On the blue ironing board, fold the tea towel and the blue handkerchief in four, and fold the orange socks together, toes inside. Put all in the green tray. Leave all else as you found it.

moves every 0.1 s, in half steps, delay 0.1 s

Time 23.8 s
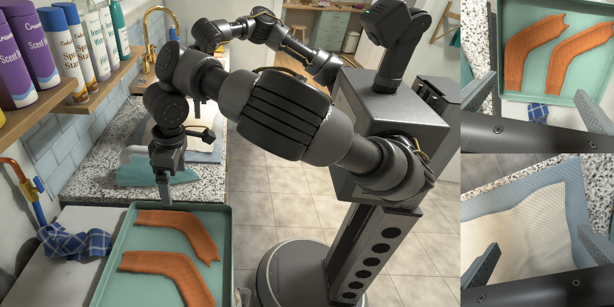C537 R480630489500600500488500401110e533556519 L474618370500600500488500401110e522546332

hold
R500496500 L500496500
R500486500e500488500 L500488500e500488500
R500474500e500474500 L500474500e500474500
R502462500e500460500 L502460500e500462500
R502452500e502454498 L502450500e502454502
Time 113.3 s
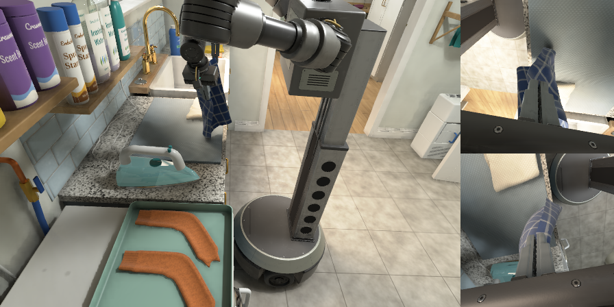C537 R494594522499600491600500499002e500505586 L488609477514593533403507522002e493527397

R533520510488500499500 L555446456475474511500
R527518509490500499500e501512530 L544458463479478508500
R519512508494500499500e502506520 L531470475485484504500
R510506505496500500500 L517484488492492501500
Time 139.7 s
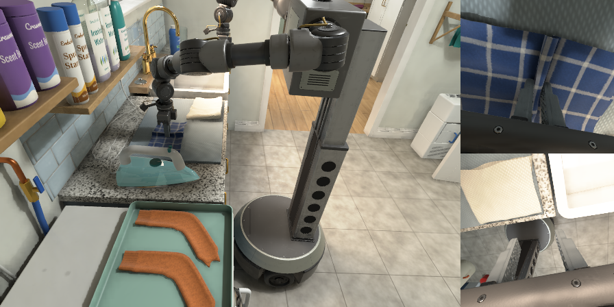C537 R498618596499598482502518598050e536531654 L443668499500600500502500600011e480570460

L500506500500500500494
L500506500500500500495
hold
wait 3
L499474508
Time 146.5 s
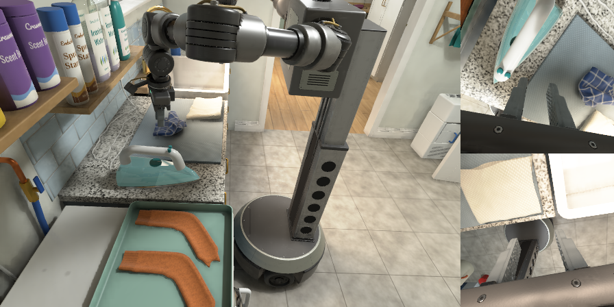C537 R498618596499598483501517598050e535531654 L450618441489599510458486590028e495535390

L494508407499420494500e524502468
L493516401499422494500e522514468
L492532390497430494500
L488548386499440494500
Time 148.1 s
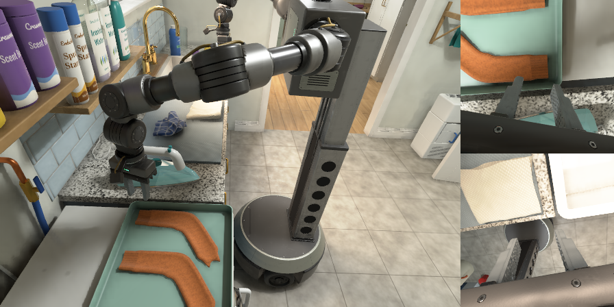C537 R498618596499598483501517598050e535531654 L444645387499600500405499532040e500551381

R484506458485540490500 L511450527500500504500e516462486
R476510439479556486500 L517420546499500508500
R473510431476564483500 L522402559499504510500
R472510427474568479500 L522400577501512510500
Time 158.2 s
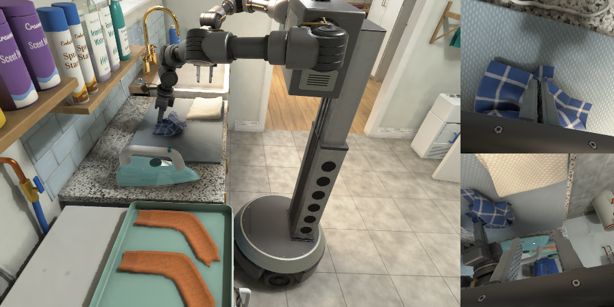C537 R479626549500574433600499499044e516552643 L432658517476597500501500600003e483565474

L524422483499500488500
L520432484499500490500
L515448488499500492500
L509470493
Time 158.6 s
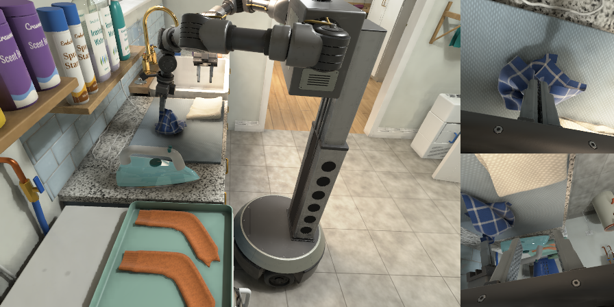C537 R480625549500574433600499499044e516552643 L436643514482598500502500600002e480554467

hold
hold
hold
hold
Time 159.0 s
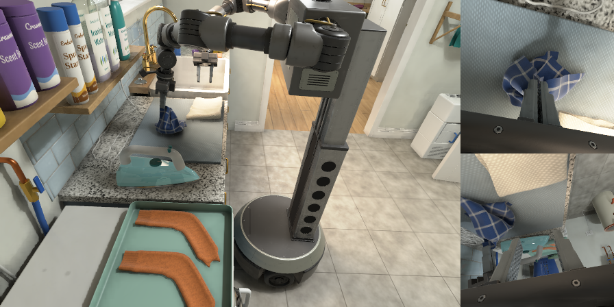C537 R480625549500574433600499499044e516552643 L437641513483599500501500600002e480551466

hold
hold
hold
hold
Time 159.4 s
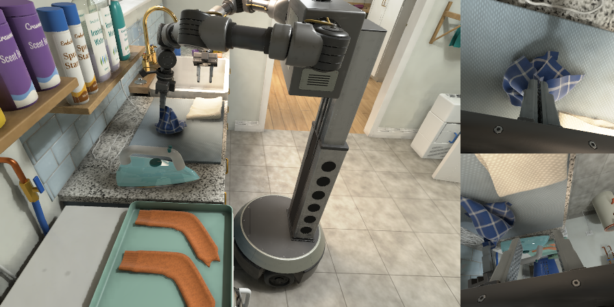C537 R480625549500574433600499499044e516552643 L437641513483599500501500600002e480551466

L515478488500500498500
L533456475500500496500
L550428461501500494500e493434433
L562412450501500492500e501406432
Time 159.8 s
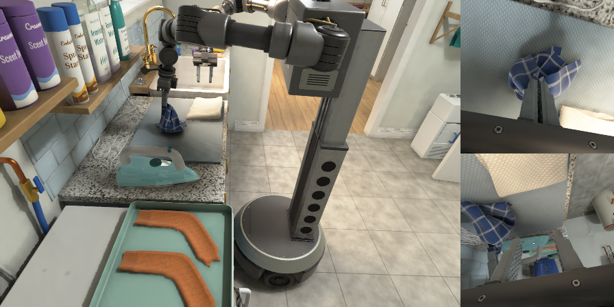C537 R479626550500574433600499499044e516552643 L441635510485599500501500600002e479548461

L566400447501500492500e512388431
L564400447501500490500
L556400452501500490500
L547402455503500490500e529414441
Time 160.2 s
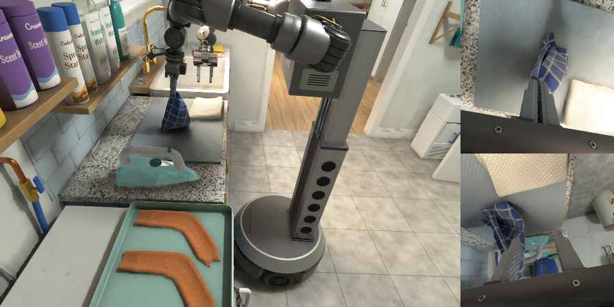C537 R480625549500574433600499499044e516552643 L453616500489599501501499600002e480529447

L543402456503500492500e534414443
L543400454503500492500e537424442
L541400456503500492500e544424442
L541402456505500492500e552420447
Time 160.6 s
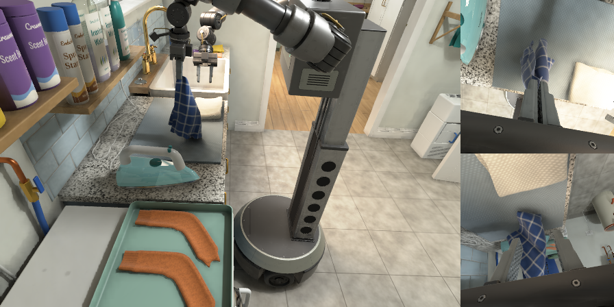C537 R480626549500574433600499499044e516552643 L462596491494600503501497600002e487513435

L543406460505500490500e552432447
L544414465507500491500e544450446
L546454487509500491500
L543496509511500491500
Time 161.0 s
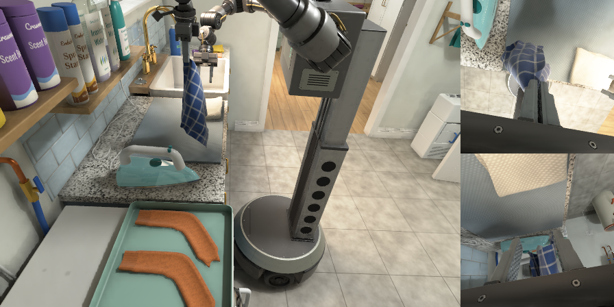C537 R480625549500574433600499499044e516552643 L470579484499600508501492600002e496500424

L537532526511502491500
L527544533511502493500
L523548533509500495500
L519542528509500495500
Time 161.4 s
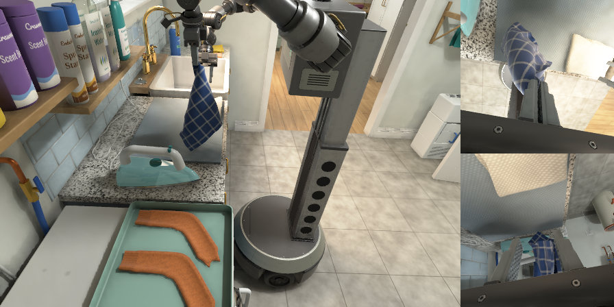C537 R480626549500574433600499499044e516552643 L477585489504599515501485599002e495503420

L512524515
L506508505
L502500500
hold
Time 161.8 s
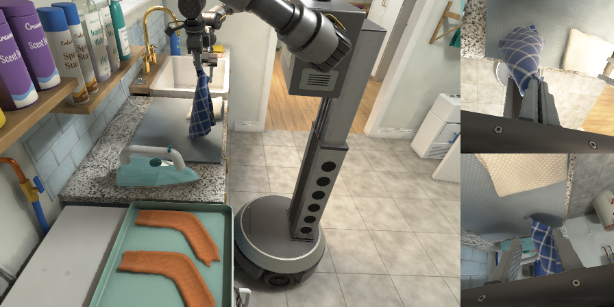C537 R480625549500574433600499499044e516552643 L479589492505598518501482598002e492508420

hold
hold
hold
hold
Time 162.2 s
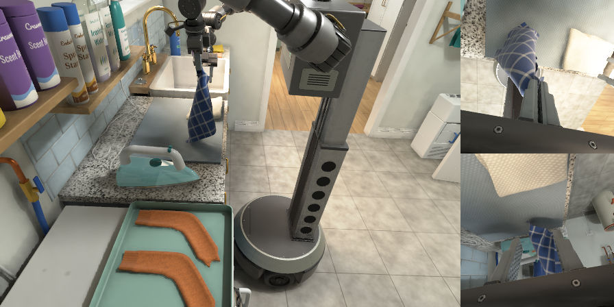C537 R480626549500574433600499499044e516552643 L479589492506598518501482598002e492508420

hold
hold
hold
hold
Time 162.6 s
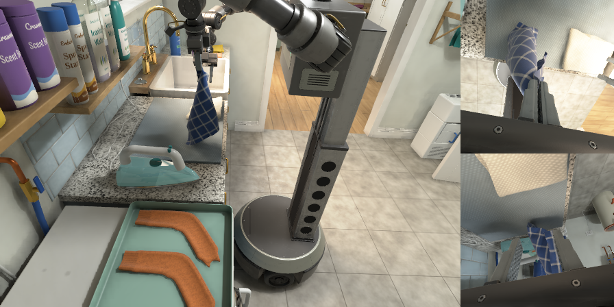C537 R480626549500574433600499499044e516552643 L479589492505598518501482598002e492508420

hold
hold
hold
hold
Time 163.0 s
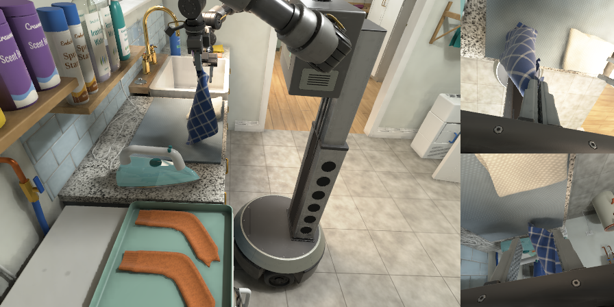C537 R480626549500574433600499499044e516552643 L479589492505598518501482598002e492508420

hold
hold
hold
hold
